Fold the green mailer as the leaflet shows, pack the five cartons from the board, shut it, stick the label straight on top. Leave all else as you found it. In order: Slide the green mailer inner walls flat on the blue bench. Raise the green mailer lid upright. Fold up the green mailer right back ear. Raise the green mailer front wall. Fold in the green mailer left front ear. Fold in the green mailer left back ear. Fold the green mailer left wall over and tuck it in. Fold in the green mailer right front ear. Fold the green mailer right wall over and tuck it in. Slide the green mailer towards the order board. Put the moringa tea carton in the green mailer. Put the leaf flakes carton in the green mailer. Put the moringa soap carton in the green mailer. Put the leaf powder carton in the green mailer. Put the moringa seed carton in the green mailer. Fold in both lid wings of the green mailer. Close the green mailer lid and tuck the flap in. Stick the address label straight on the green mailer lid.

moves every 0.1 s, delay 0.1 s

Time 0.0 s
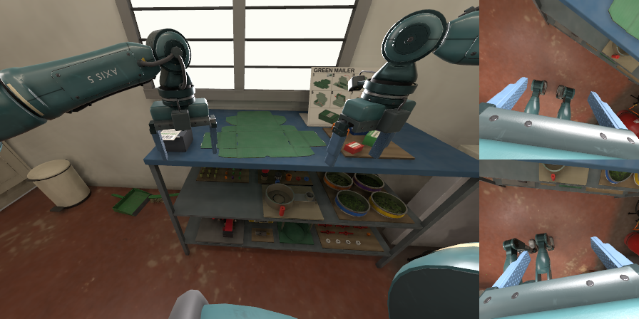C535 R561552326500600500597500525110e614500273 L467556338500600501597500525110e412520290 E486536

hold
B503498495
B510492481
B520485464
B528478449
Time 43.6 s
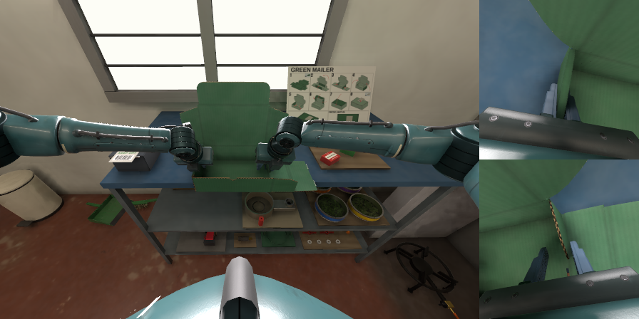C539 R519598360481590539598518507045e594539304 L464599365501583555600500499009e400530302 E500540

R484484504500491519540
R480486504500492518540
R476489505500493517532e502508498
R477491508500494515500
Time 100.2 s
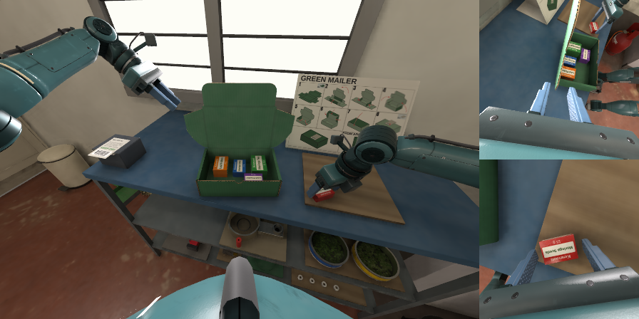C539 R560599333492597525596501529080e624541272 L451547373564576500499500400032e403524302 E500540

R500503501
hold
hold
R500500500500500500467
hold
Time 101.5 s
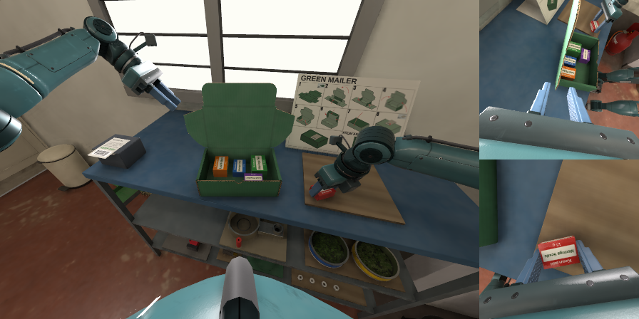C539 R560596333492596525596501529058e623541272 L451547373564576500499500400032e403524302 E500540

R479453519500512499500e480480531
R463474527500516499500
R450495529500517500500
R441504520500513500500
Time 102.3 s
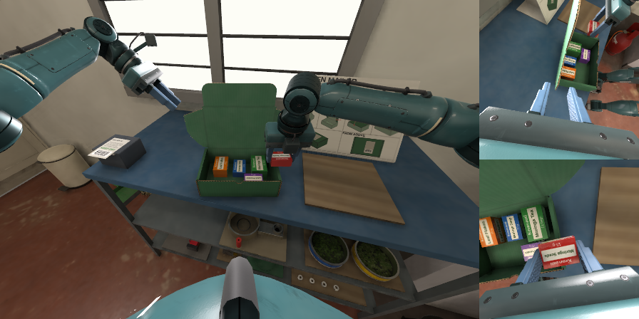C539 R524577345500597526600500501058e593531303 L451547373564577500499500400032e403525302 E500540

R434502499500501501500e441499520
R436504499501502501500e443501514
R442507499e445501509
R465505500
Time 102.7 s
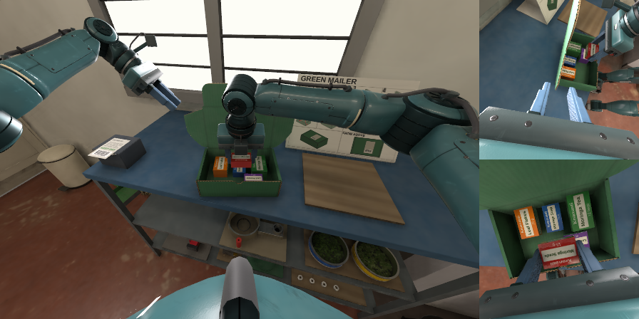C539 R495579345500597526600500498058e568530312 L451547373564577500499500400032e403525302 E500540

R489501500
R500500500500500501500
hold
R500504501
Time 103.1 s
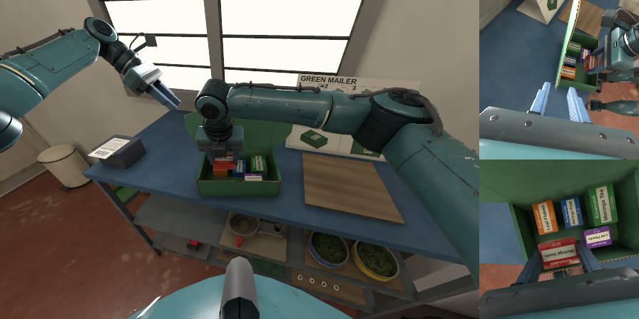C539 R486580344500597526600500498058e559530313 L451547373564577500499500400032e402525302 E500540

R501521501
R501539500500499500500
R500544500
R500538501
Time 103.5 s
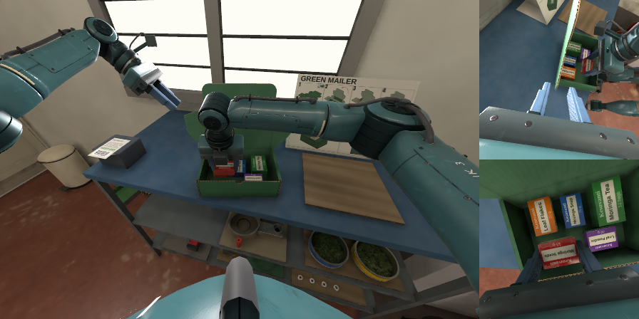C539 R486589345500597526600500498058e559535313 L451547373564576500499500400032e403525302 E500540

R500527504
R501517508e498507500
R500508506e498501500
R500502502
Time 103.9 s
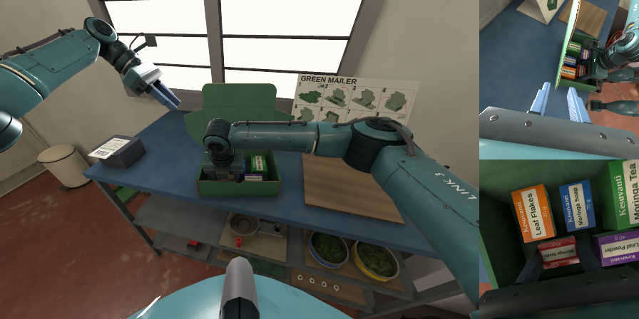C539 R486601347500597526600501499058e559541313 L451547373564576500499500400032e403525302 E500540

hold
hold
R500500500500500500514
R500500500500500500512
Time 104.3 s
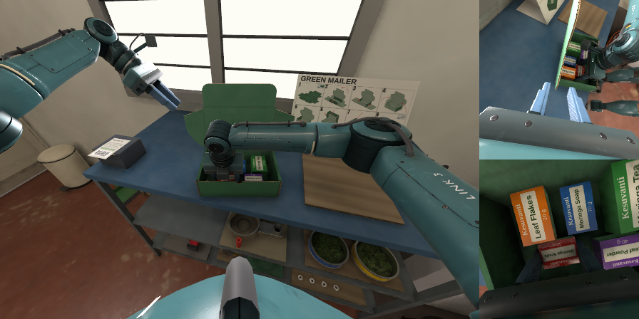C539 R486602347500597526600501499058e558542313 L451547373564576500499500400032e402525302 E500540

hold
hold
R500498500
R500494500
R500478499
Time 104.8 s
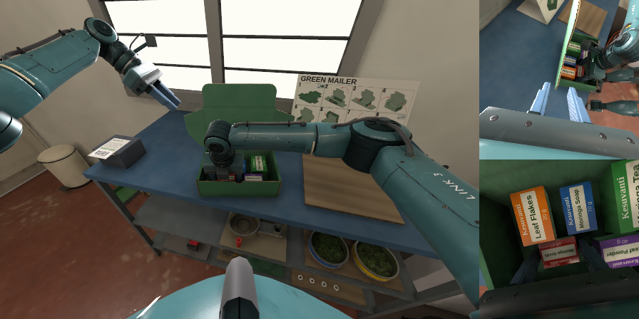C539 R486602347500597526600501499070e558541313 L451547373564576500499500400032e402525302 E500540

R501455497
R506441496502495501500
R517440496504488502500e528470495
R528448498506480504500e546475490
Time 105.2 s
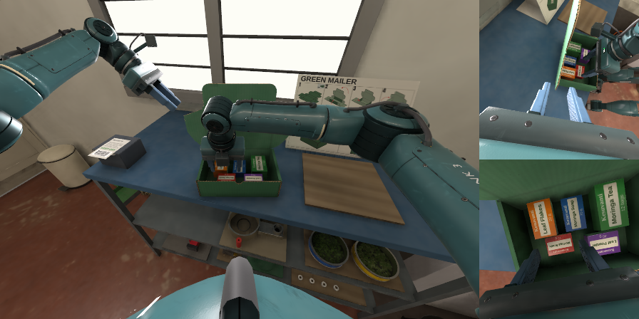C539 R487585346498596527600501502070e561534313 L451547373565576500499500400032e403525302 E500540

R536458500508474505500
R541463502510471506500
R542466502510470507500
R542467502510470506500
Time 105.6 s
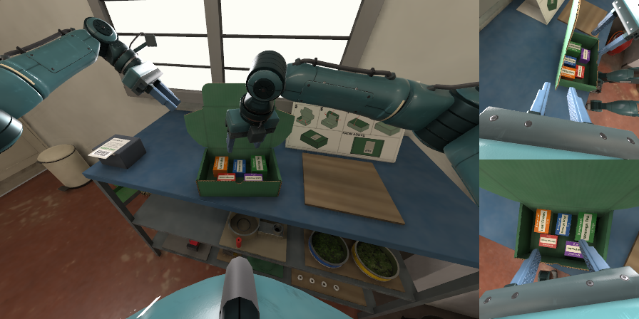C539 R502564346480591536592506538070e585527306 L451547373564576500499500400032e403525302 E500540

R542467502510470506500
R540468504509470506500
R538470508509470506500
R531472518508469505500
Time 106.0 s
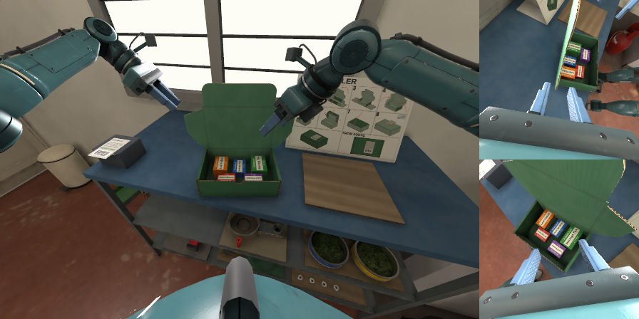C539 R521550347454582534565505575070e607531293 L451547373564576500499500400032e402525302 E500540

R522476531505468503500
R512483536503472501500
R504491533502479500500
R501493531501483500500
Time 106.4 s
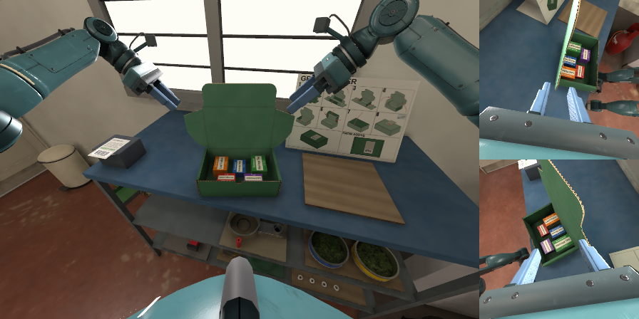C539 R531539358437576516525501597070e604532296 L451547373564577500499500400032e403525302 E500540

R500494529500484499500
R491498523501488499500 L505506499
R474504512501495499500e473491512 L513517498
R464507505 L519524497
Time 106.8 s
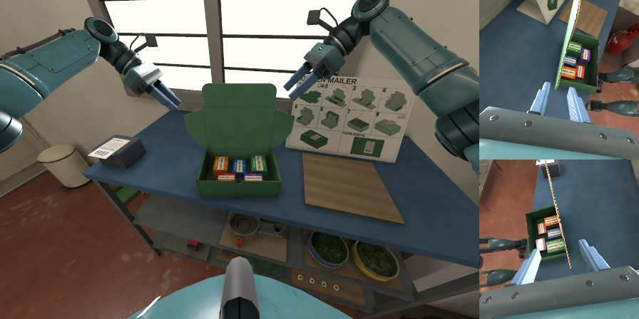C539 R530536370435576501502500600070e587528305 L452548373564577500499500400032e402525302 E500540

R461508503 L521526497
R470507502 L516520498
R486503501 L507509499
L502501499
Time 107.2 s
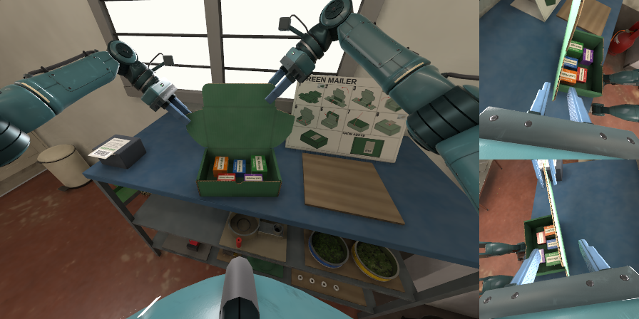C539 R516539372435576501501500600070e579527308 L459558372564576499499500400032e401530302 E500540

hold
L500500500
R500501500500500500460 L500500500500500500468
R500501500500500500460
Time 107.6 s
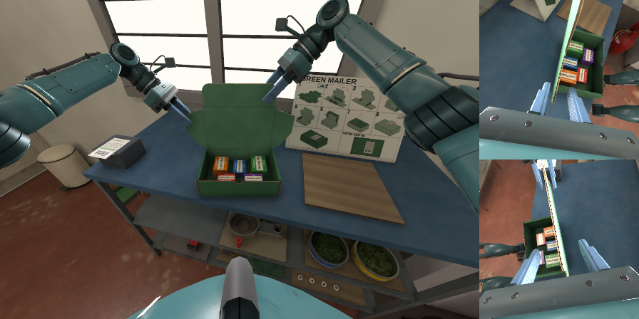C539 R515540372435576501501500600070e579527309 L460559372564576500499500400032e401531302 E500540

R500500500500500500460
R500500500500500500460 L499500500
R500500500500500500460
R500500500500500500460
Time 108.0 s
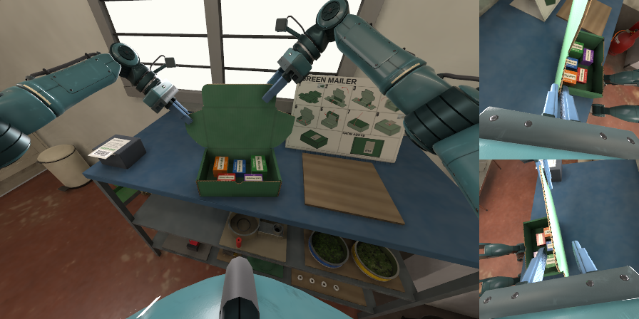C539 R515540372435576501501500600042e579528309 L460559372564576500499500400003e401531302 E500540

R500500500500500500467
hold
R500500498506500500500
R500501495518500500500
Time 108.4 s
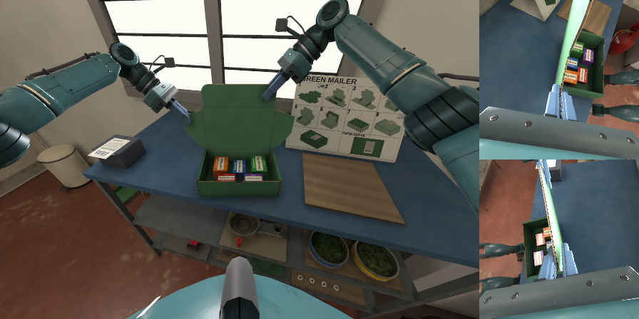C539 R515540372435576501501500600006e579528309 L460559372564576500499500400002e401531302 E500540

R500502494527500500500
R500504493531500499500e542514480
R500505493532500499500e538514479
R500506493533500499500e536516477
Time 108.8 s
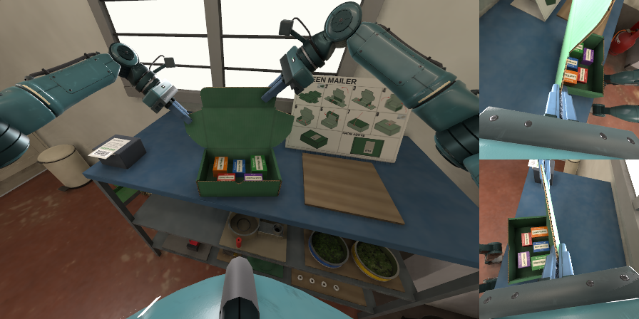C539 R515540369435571527501465594002e594533303 L459559372564577500500501400002e401531302 E500540

R500507494533501500500 L501500500
R500508495533500500500
R499509495533500499500
R499510496533500499500
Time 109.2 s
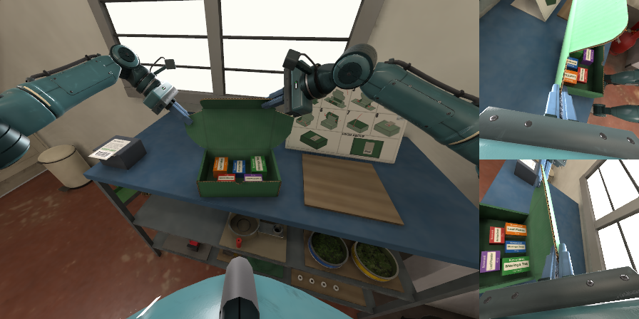C539 R515543366436549559501424565002e608541293 L460560372564577500500501400002e400531302 E500540

R499511497532500499500
R498511498532499499500
R497511499532499499500
R496511500531499499500
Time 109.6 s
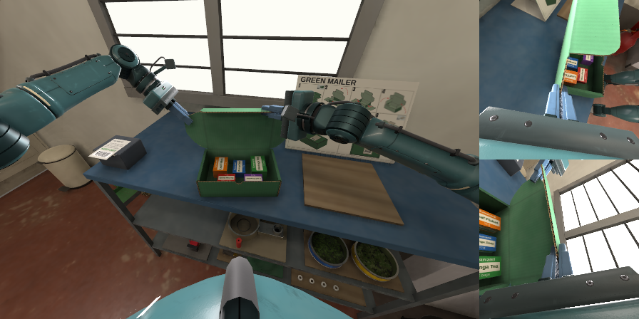C539 R515546364437514576501402519002e613556285 L460560372564577500500501400002e400531302 E500540

R496510500532499499500
R495510501533499499500
R495510501529499499500
R496507500516499499500
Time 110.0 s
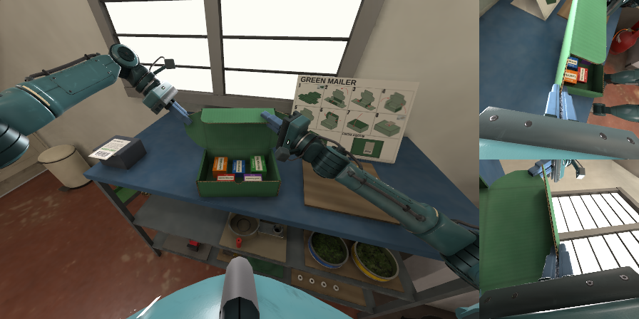C539 R515550365437477574501404471002e604583276 L459560372564577500500501400002e400531302 E500540

R497504500
R497503501500499499500
hold
hold
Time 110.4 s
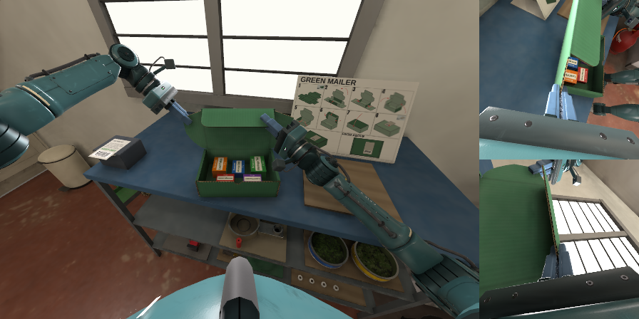C539 R515551365437466570501410457002e597593272 L459560372564577500500501400002e400531302 E500540

R499498500486499499533
R502494500472499499500
R509493502467500499500e542421524
R512495502468501499500e530427515
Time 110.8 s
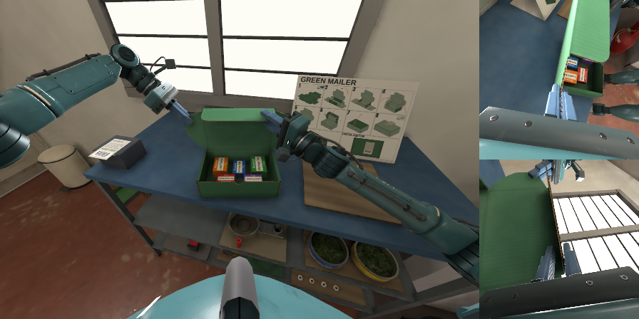C539 R515549364436486576501402482021e607578278 L460559372564577500499500400002e401531302 E500540

R514495502470501499500
R517493502472501500500
R518494502473500500500
R519493503474500500500
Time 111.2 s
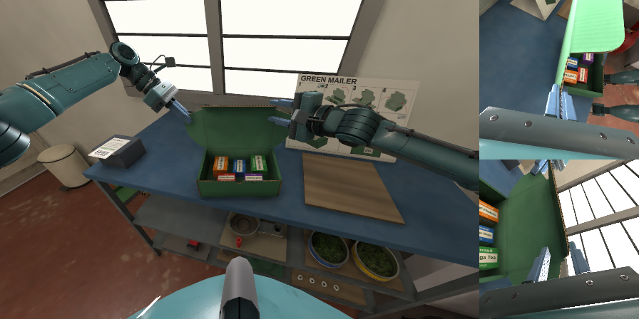C539 R521546365437520575501404526035e617549282 L460559372564577500499500400002e401530302 E500540

R518493503475500501500e500479501
R520494504472500501500e496490506 Le500499500
R522497504468500501500
R522499505467499501500
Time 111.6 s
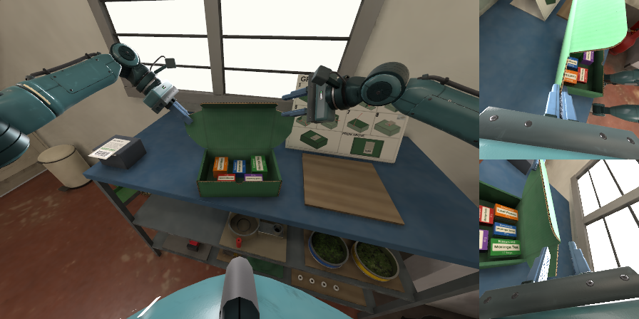C539 R530543367437548561501422563035e617537282 L460559372564577500500500400002e401530302 E500540

R520503506467499501500
R518507507467500500500
R518508507467500500500
R517508507469500500500
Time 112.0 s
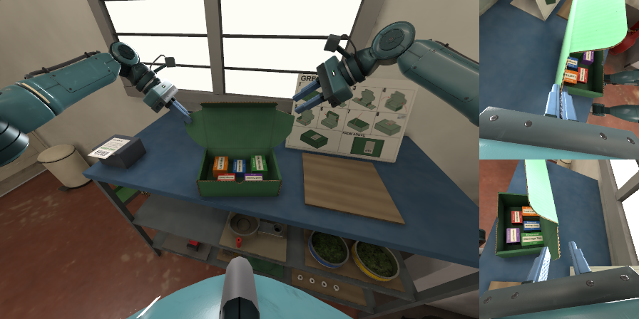C539 R539545369436571529501462593035e610533290 L460558372564577500500500400002e401530302 E500540

R517508507470501500500
R507512505478501499500e470491521
R492520502490500499500
R482525501
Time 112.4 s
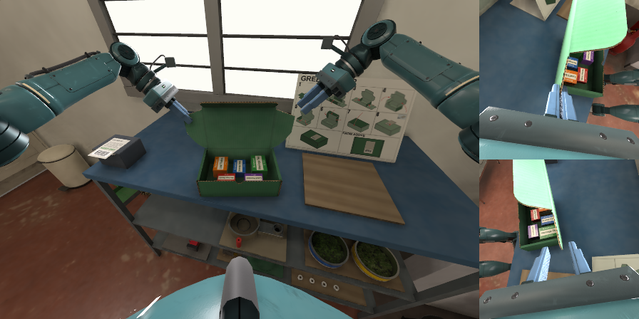C539 R543550372435576501500499600035e596529301 L460559372564577500499500400002e401530302 E500540

R479527501
R483520501
R492510500
hold
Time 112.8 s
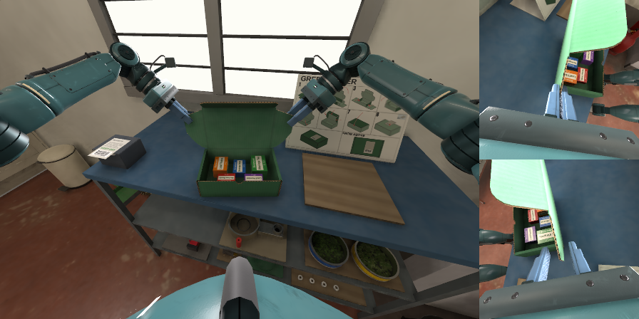C539 R535559372436576500500500600035e595534302 L460559372564577500499500400002e401530302 E500540

hold
hold
R499500500500500500465 L501500499
R497500501500499500500 L502500498500499499500
L502500498
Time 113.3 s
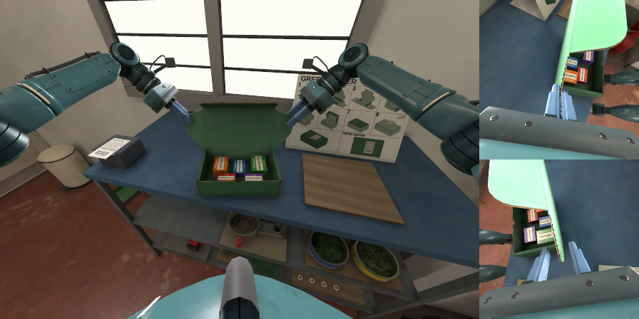C539 R535560372436576501501500600033e595534302 L460559372564577500500500400002e401530302 E500540

R499500500500502500500 L501500498500497499500
R499500496500513500500 L501500495500488499500
R499500492500523500500e531499479 L502500492499477500500
R498500490500527501500e531496477 L502500490499472500500
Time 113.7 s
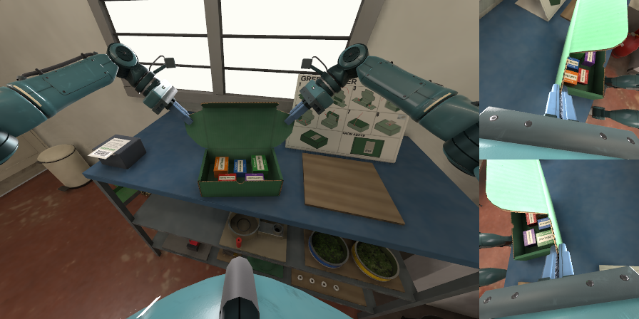C539 R534559371436577506508500600003e597535300 L460559370564577506509501400002e396530299 E500540

R497500490500529501500 L503501490500471500500
R496500490501529501500 L504501490500471500500e482487480
R495500490501529501500 L504501491500472499500e488484484
R494500490501529501500 L505501491501471499500
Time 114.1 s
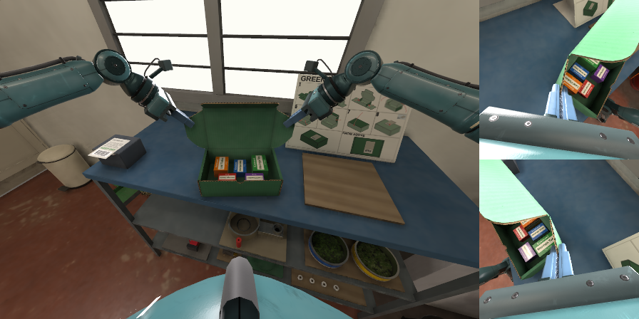C539 R533559367444576533549499587002e609532291 L462558366556576534550502413002e385527289 E500540

R494500491502529501500 L505501491501471500500
R494501492503528501500 L506502492501472499500
R493501493504528502500 L507503493502471499500
R492502493505528502500 L508504493504471498500
